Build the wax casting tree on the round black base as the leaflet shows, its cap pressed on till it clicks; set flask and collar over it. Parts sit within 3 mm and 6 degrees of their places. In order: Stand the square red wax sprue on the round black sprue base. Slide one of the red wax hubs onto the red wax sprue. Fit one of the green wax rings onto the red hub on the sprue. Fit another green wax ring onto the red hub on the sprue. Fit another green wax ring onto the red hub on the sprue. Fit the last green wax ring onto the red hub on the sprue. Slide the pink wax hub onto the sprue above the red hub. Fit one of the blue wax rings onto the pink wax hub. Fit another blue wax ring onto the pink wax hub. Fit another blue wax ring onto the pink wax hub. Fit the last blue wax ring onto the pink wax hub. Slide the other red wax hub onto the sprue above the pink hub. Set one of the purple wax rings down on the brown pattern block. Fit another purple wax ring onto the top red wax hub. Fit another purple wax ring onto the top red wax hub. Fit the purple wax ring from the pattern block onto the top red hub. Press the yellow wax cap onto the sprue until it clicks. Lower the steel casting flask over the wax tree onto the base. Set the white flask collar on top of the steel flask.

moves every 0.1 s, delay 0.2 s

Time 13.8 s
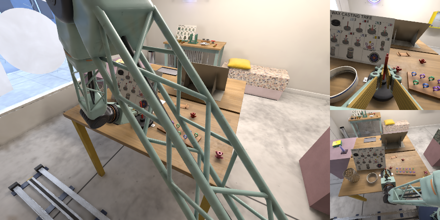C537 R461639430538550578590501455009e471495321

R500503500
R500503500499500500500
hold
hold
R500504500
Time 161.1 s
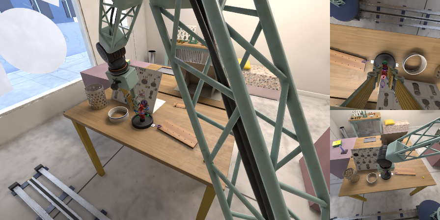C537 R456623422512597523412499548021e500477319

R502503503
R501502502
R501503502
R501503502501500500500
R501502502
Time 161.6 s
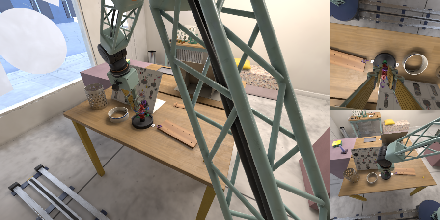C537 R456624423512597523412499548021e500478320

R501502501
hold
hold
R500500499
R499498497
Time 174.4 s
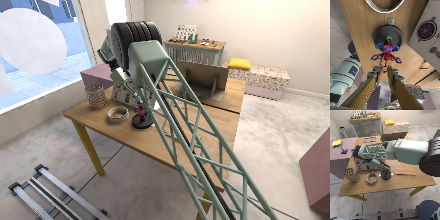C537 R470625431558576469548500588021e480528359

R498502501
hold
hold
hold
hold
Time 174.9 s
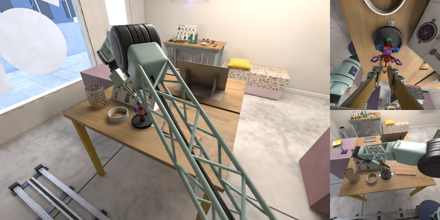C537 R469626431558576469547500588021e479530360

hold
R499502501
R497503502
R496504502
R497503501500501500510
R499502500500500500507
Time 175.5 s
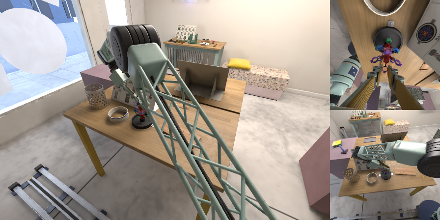C537 R468626431557576469548500588021e479530360

hold
R500500500500500500500
R500499500
R500492500
R501483499
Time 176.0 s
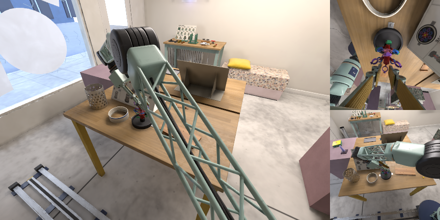C537 R467627432558576469548500588028e478532361

R506478496501501501500
R512479490502503501506
R522489481503505503500
R530502474504506504500
R538509468506508505500
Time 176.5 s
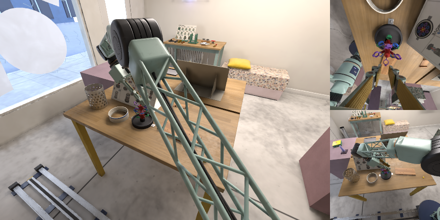C537 R470619429556577469550499587028e481524358

R540511465507509507500
R542510463508510509500
R543510462509512509500
R545510461510513510500
R547512459510514510500
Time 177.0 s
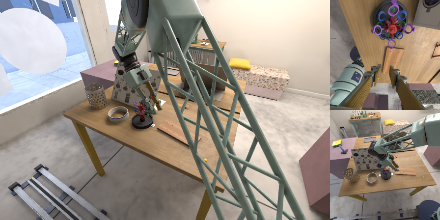C537 R490624412545584471561494579034e499497344

R549512457511515511500
R549513457511515511500
R550511456510514510500
R550512457510513509500
R550513456510513509500
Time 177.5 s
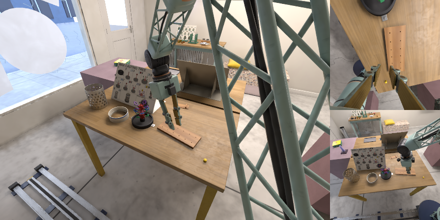C537 R515631390523595480580493559034e524472323

R549513456509512508500
R546514459507511507500
R539516465506509505500
R530519474504506503500
R517521484502503501500
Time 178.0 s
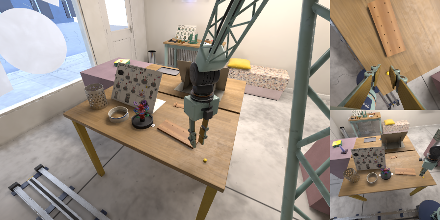C537 R542639366503600495593499538034e546458303

R508521493500502499500
R502516498
R500511500
R499507500
R499505501
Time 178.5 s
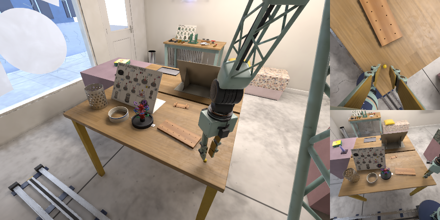C537 R551649358499600500595501531034e552459305

hold
hold
hold
hold
hold
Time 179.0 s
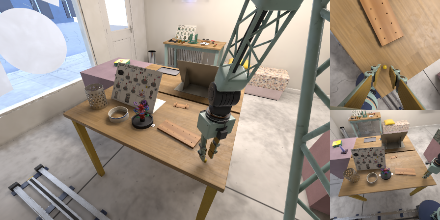C537 R551652358500600500595500531034e552460308

R500506500
R500513500
R500516500
R500513499
R500509499
R500507500
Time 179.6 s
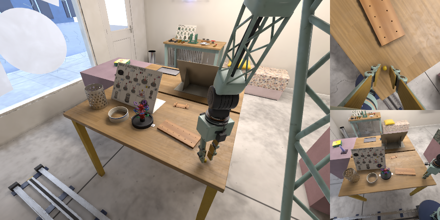C537 R551656358500600500595500531034e552463313

hold
hold
hold
R500500500500500500466
hold
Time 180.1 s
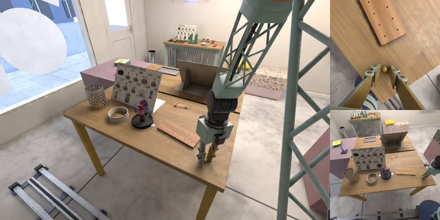C537 R551659358500600500595500531034e552464316

hold
hold
hold
hold
hold
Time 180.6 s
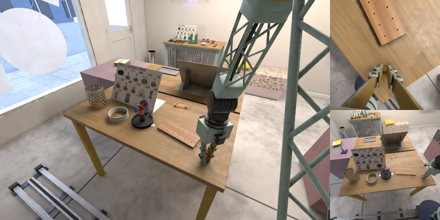C537 R551659358500600500595500531015e552464316

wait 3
R500490500
R498479501
R493468505
R485464513
R474465524
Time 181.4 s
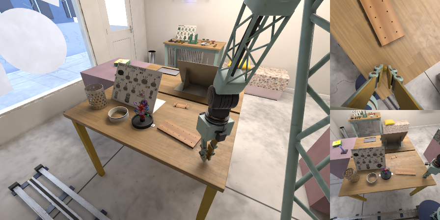C537 R550653359500600500595500531015e551462311

R463470534
R456473540
R453473542
R452475543
R451477544
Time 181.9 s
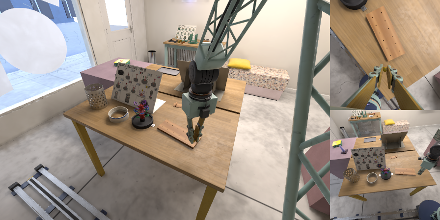C537 R533635374502600499595498531015e544458302

R449481545
R449485545
R449488546
R448489546
R448490546
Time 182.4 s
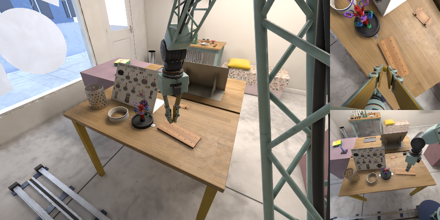C537 R507624398502600498595499531015e532463310

R449490546
R449490547
R448490546
R451491544
R456493540
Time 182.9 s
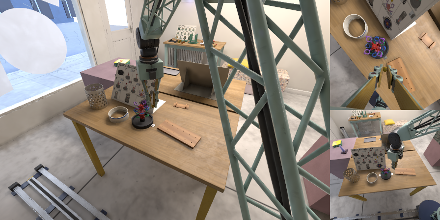C537 R480618422502600498595499531015e518475326

R467500530
R478507520
R488511510
R496511504
R500509501
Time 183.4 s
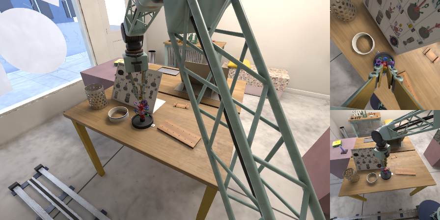C537 R462616438501600498595499531015e507488339

R500506500
hold
hold
hold
hold
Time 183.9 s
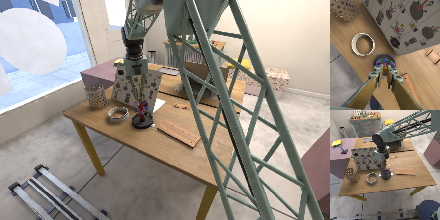C537 R461620438500600500595500531015e506489340

R500501500
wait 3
R502500495
R504502490
R503504489
R502506493
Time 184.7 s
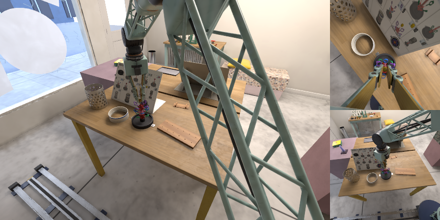C537 R461620437500600500595500531015e507489339

R501506497
R501504499
R500503500
R500503500
hold
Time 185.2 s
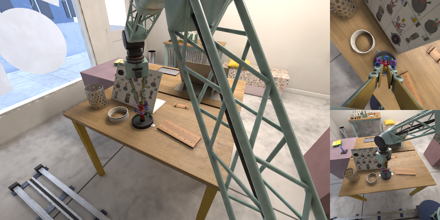C537 R462623434500600500595500531015e507487337

R500501500
hold
hold
R500502500
R500503500
R500504500
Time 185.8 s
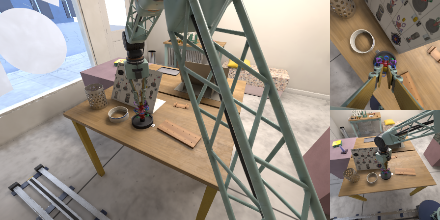C537 R462624434500600500595500531015e507488338

R500503500
R500503500
R500504500
R500505500
hold
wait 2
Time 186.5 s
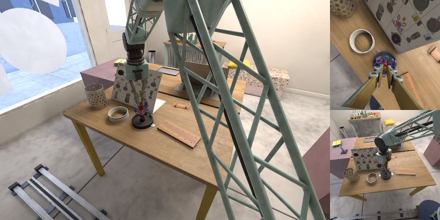C537 R462625434500600500595500531015e507488338

R500503500
R500502500500500500511
R500501500
hold
R500501500
R500498500
R500490500
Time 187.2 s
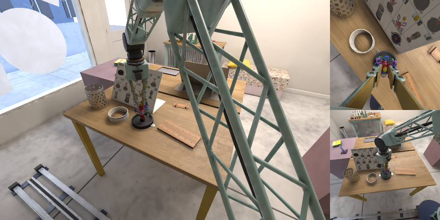C537 R462625434500600500595500531026e507488338

R499480500
R494471503501500500500
R486469508502500501540
R471479514503500501540
R457491522505500501540
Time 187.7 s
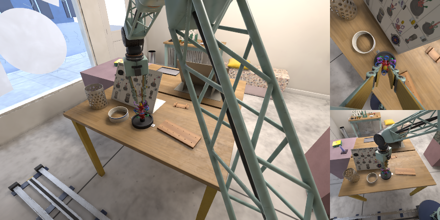C537 R461617435500600501595500531026e507486336

R442501529507500502540
R436502532509500503540
R432503534511500504540
R432503535512501504540
R432502536513501505540
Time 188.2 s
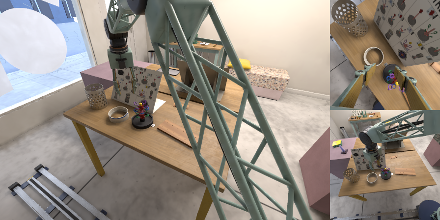C537 R437611447497600509595500531081e495495340

R431502536513500505540
R431501536513500505527
R432502535513500505500
R439501532512500505500
R445501529510500504500
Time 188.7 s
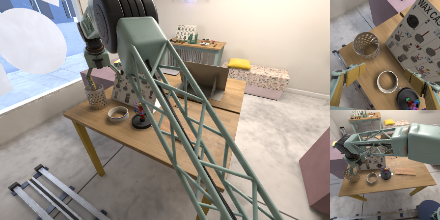C537 R402612465493596526596499529151e476515347

R455503524508499504500
R464507519507499503500
R477508513
R487511507
R497510504
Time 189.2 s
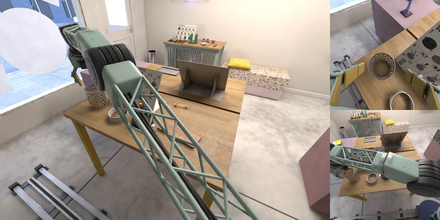C537 R376613478489592538596500529151e459544354

R499506502
R499504501
hold
hold
hold
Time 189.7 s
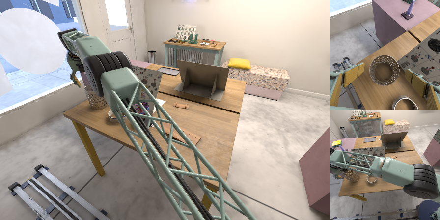C537 R373617480488591540596500529151e457547355

hold
R500507502
R499516503
R498529503
R499535501
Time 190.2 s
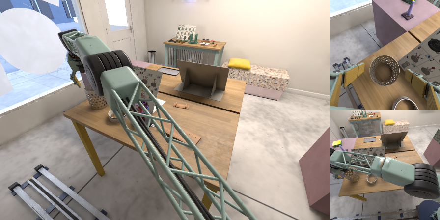C537 R373618480488591540596500529151e457547355

R500537500
R500536500501500500486
R500529500
R500522500500500501500
R500514500
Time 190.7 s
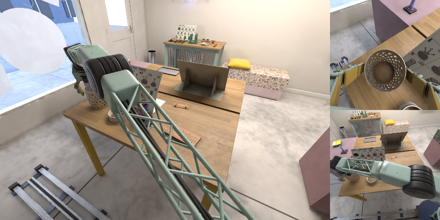C537 R372636481488591540596500529150e457550356

R500510500
R500505500500500500500
hold
R500500499
R500500499500500500460
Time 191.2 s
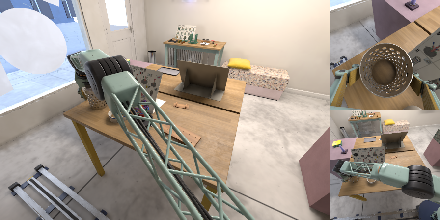C537 R372643481488591540596500529137e457551356

R500500500500500500460
R500500500500500500460
hold
R500500500500500500460
R500500500500500500490
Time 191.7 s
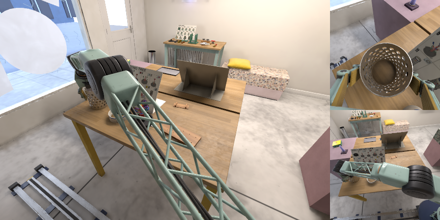C537 R372643481487591540596500529126e457551356

R500500500500500500490
R500500500500500500490
hold
hold
hold
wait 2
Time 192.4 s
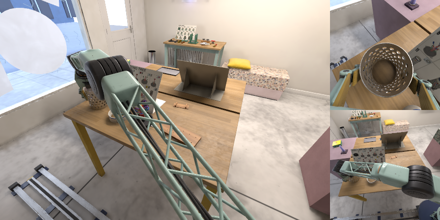C537 R372643481488591540596500529124e457551356

R500490500
R502480499500501500500
R511465494500504500500
R520456489500506500500
R530457483500508500500
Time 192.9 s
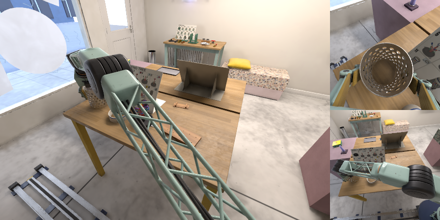C537 R373640480488591540596500528124e457549355

R536464479499509500500
R542468476499511499500
R548463473498513498500
R551462471498514498500
R554465470498515498500
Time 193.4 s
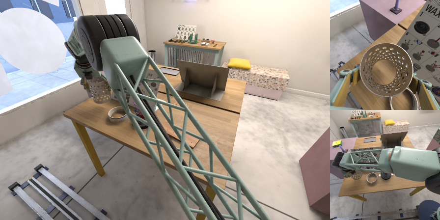C537 R389622472493590544599502513124e467520345

R555470469497516498500
R557474469497517498500
R557477470497517498500
R558477469498516498500
R558476469498515498500
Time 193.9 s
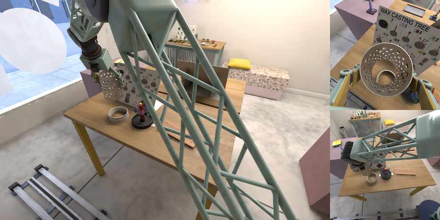C537 R418605456504590543599502486124e482493330

R558476469498514498500
R555478470498513498500
R551480473498511498500
R540488479498509498500
R527499486498506498500
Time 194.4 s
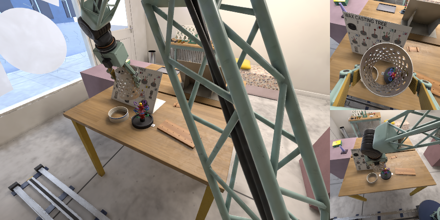C537 R449594440515590541592502461124e499475315

R514508493498503498500
R505510498
R500507500
hold
hold
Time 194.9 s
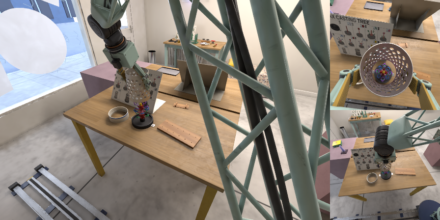C537 R462595433519591537588501453124e505470311

hold
hold
R500507499
R500517499
R500528500
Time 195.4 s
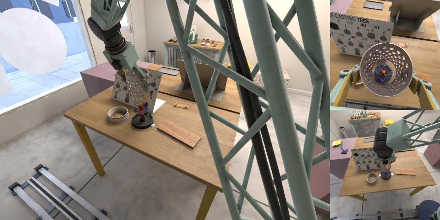C537 R462596433520591537588500453124e504471311

R500534499
R500537500
R500537499
R500537499
R500536499
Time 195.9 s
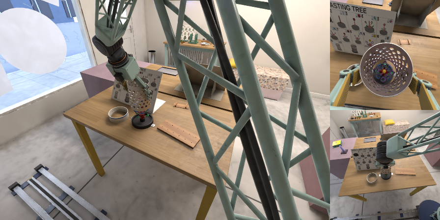C537 R462612433520591537588500453124e501475316

R500530499
R500523499
R500515498
R500510499
R500504499
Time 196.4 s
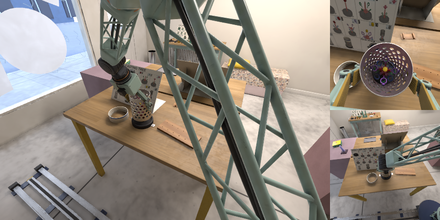C537 R462630433520591537588500453124e496481323

R500502500
hold
hold
hold
hold
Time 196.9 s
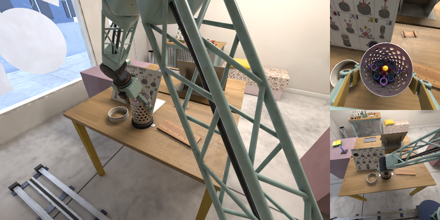C537 R462634433520591537588500453124e495483325

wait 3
R499501499
R499503499501500500500
R499504499
R500503499
R500502499
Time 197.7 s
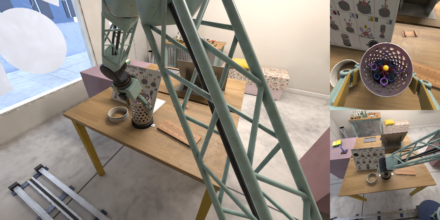C537 R462636433520590538588501453124e495483325

R501502499
R501501499
R500501500
R499500500
hold
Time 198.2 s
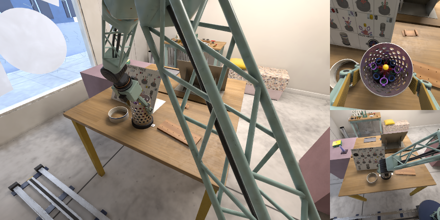C537 R462638432520590538588501453124e494484326

hold
hold
R500500499
R500502499
R500503500
R500501500
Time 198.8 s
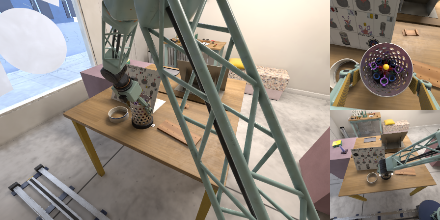C537 R462639433520590538588501453124e494484326

R500500500
R500501500500500500518
R500501500
hold
hold
